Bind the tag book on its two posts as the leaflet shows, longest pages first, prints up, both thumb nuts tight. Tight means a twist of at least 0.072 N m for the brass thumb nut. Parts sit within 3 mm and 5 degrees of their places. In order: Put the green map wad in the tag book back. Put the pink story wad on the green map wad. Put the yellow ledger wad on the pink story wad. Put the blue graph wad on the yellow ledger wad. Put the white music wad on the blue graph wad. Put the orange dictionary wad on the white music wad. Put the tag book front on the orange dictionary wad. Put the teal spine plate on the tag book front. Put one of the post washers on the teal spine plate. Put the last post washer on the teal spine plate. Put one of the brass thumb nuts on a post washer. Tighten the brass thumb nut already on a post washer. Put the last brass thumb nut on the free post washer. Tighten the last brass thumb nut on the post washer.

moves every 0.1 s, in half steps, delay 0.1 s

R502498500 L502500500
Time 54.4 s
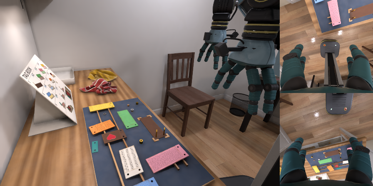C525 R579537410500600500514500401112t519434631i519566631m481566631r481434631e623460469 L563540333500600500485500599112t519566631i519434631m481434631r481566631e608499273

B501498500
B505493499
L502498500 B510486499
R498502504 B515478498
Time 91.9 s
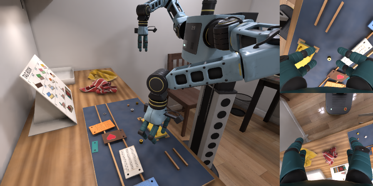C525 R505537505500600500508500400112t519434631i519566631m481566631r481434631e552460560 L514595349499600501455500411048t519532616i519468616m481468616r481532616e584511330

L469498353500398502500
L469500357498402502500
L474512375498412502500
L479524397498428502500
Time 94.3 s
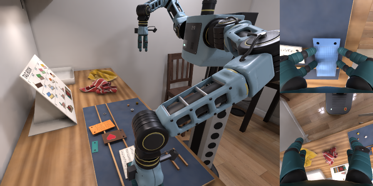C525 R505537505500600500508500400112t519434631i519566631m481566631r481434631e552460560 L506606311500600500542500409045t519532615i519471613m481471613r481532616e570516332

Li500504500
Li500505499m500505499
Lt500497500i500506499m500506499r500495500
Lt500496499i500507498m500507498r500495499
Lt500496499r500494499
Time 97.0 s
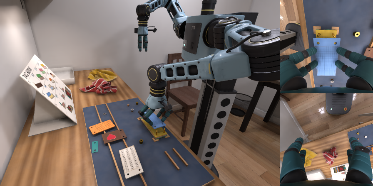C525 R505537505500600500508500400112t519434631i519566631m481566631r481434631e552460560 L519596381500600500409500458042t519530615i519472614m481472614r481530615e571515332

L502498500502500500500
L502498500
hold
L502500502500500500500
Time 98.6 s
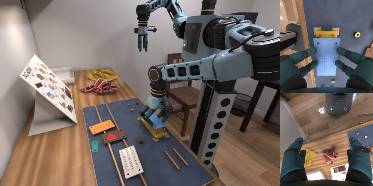C525 R505537505500600500508500400112t519434631i519566631m481566631r481434631e552460560 L520597379499600501409500458042t519530615i519472614m481472614r481530615e574514331

L506506494
L502514498
L502520500
L502518500
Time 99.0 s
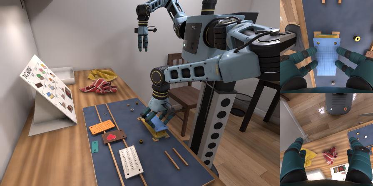C525 R505537505500600500508500400112t519434631i519566631m481566631r481434631e552460560 L520598377499600501409499458042t519530615i519472614m481472614r481530615e575514331

L502514500
hold
hold
hold
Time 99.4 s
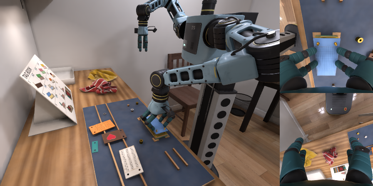C525 R505537505500600500508500400112t519434631i519566631m481566631r481434631e552460560 L521601377499600501409499458042t519530615i519472614m481472614r481530615e574515332

hold
L502508502
L502518502
L502520502
L502514500
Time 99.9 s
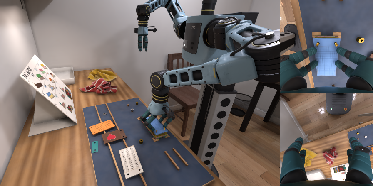C525 R505537505500600500508500400112t519434631i519566631m481566631r481434631e552460560 L521603377499600501409499458042t519530615i519472614m481472614r481530615e573515332

L502506500
L502502500t500490496i500515494m500515493r500484493
Lt500497499i500505498m500505498r500494498
Lt500502502i500498502m500498502r500502502
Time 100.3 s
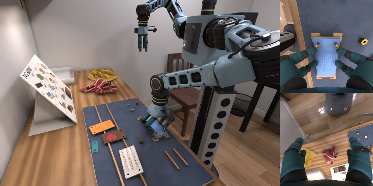C525 R505537505500600500508500400112t519434631i519566631m481566631r481434631e552460560 L521604377499600501409499458042t519530615i519471614m481471615r481530615e573516332

hold
Lt500502501r500502501
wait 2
L502484500
L500468500
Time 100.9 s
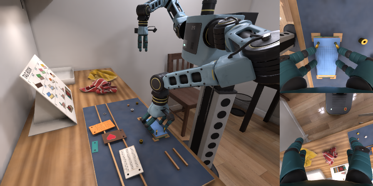C525 R505537505500600500508500400112t519434631i519566631m481566631r481434631e552460560 L521604377499600500409499458046t519532616i519470616m481470616r481531616e573516332

L498452496i500498500m500499500
L494448488m500498500
L483460467500502498500t500501500r500501500
L468476445500504498500
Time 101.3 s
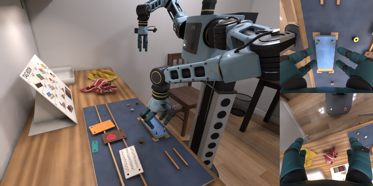C525 R505537505500600500508500400112t519434631i519566631m481566631r481434631e552460560 L519596375499600501409499458047t519532616i519468616m481468616r481532616e576513331

L451492414500506496500i500499500
L437496392500508496500
L430498378498510496500
L426498374498510496500
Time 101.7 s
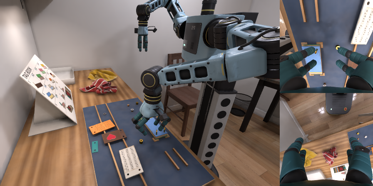C525 R505537505500600500508500400112t519434631i519566631m481566631r481434631e552460560 L510595359502600501407502462049t519532616i519468616m481468616r481532616e575513331

L428500378498508498500
L436506388498508498500e450506510
L449522410e452508512
L462534435498506500500
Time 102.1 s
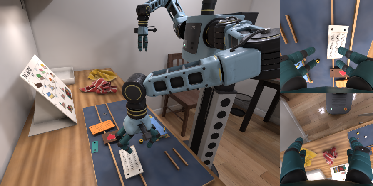C525 R505537504500600500508500400112t519434631i519566631m481566631r481434631e552460560 L498596339504600502406504467049t519532616i519468616m481468616r481532616e568514333

L479530461
L493518482
hold
hold
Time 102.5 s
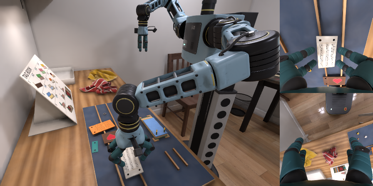C525 R505537504500600500508500400112t519434631i519566631m481566631r481434631e552460560 L495600334504600501405504468049t519532616i519468616m481468616r481532616e564516334

hold
hold
hold
L498516500504500486500
L498530500511500476500
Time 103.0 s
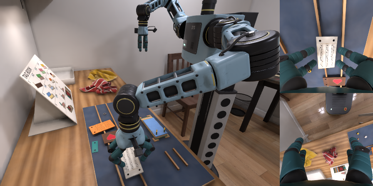C525 R505537505500600500508500400112t519434631i519566631m481566631r481434631e552459560 L496601334504600501405504468049t519532616i519468616m481468616r481532616e563516334

L498536502511502476500
L500530504508500486500
L502520504504500494500
L506510502
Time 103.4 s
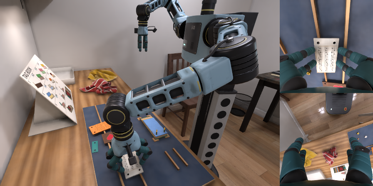C525 R504537504500600500508500400112t519434631i519566631m481566631r481434631e552459560 L495606334516598507406517469049t519532616i519468616m481468616r481532616e556520338

L504506502m500499500
hold
hold
Lt500501501
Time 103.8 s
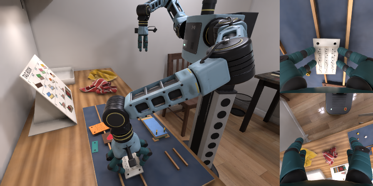C525 R505537505500600500508500400112t519434631i519566631m481566631r481434631e552459560 L495607334516598507407518469048t519532616i519468616m481468616r481533616e555520338

Lt500495496i500505496m500505496
hold
Li500505496m500505496
Lt500498500i500503500m500504500r500495499
Lt500497500i500506499m500506499r500492498
Lt500496500i500507499m500507499r500491498
Lt500495499i500508498m500508498r500492498
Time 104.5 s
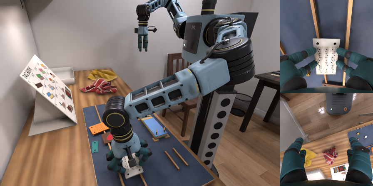C525 R505537505500600500508500400112t519434631i519566631m481566631r481434631e552459560 L495607334516598507407518469042t519529614i519471614m481471614r481531615e555520338

Li500509497m500509497
Lt500494498i500510497m500510497r500494499
Lt500493497i500511496m500511496r500493498
hold
Lt500492497i500512495m500513495r500491498
L504502500
L504492500t500491496i500514494m500514494r500490497
L504478502t500490496i500515494m500515494r500489497
L508454510t500489495i500516493m500516493r500488496
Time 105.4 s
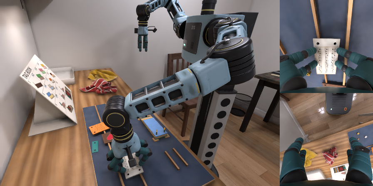C525 R505537505500600500508500400112t519434631i519566631m481566631r481434631e552460560 L496606334516598507407518469042t519529614i519471614m481471614r481529615e556519338

L513436524498500502500r500487496
L526440549496496504500t500488494i500517492m500517492r500486495
L540456575496494508500
L553476602496492510500t500487494i500519491m500519491r500484494
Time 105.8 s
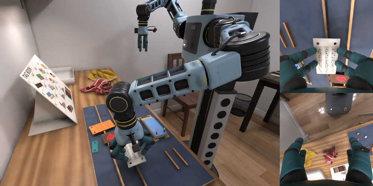C525 R505537505500600500508500400112t519434631i519566631m481566631r481434631e552460560 L499597341514599505407515468042t519529614i519471614m481471614r481529615e563515334

L562488622496492512500
L570496634496492512500t500486493i500520490m500520489r500482493
L572498638496490512500
L568500632498490512500
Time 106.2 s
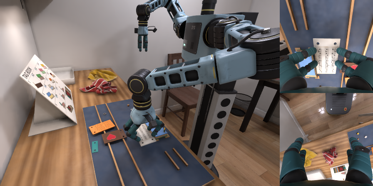C525 R505537505500600500508500400112t519434631i519566631m481566631r481434631e552459560 L509596362506600501407506463042t519529614i519471614m481471614r481529615e571514332

L562502620498492510500
L549502594500494508500
L536504567500496506500
L521504539
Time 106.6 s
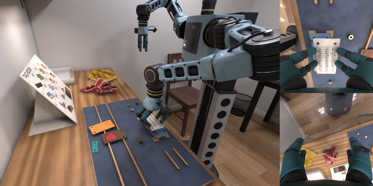C525 R505537505500600500508500400112t519434631i519566631m481566631r481434631e552459560 L518596379500600500409500459042t519529614i519471614m481471614r481529615e572515332

hold
hold
hold
hold
hold
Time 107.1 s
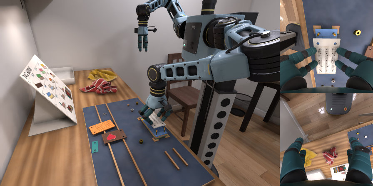C525 R505537505500600500508500400112t519434631i519566631m481566631r481434631e552459560 L519597381500600500409500458042t519529614i519471614m481471614r481529615e571515332

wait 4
L506500494
L508500486502500502500
L513500480m500521489r500483494
L513500478
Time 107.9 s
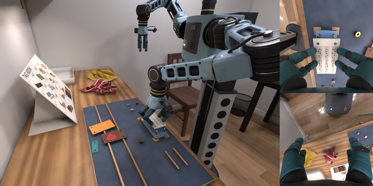C525 R505537505500600500508500400112t519434631i519566631m481566631r481434631e552460560 L520597379499600501409500458042t519529614i519471614m481471614r481529615e574514332

L508504486500498502500
L504508492
L502514498
L502518500
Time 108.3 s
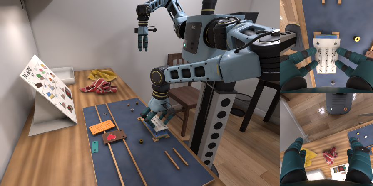C525 R505537505500600500508500400112t519434631i519566631m481566631r481434631e552460560 L520598377499600501409499458042t519529614i519471614m481471614r481529616e576514331

L502518502
L502514502
L502508502
hold
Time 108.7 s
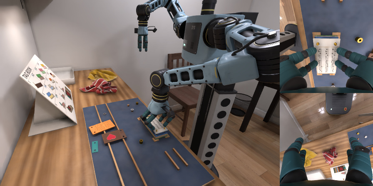C525 R505537505500600500508500400112t519434631i519566631m481566631r481434631e552459560 L520601377499600501409499458042t519529614i519471614m481471614r481529616e575515332

L502500500
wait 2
L502508500
L502514502
L502514502
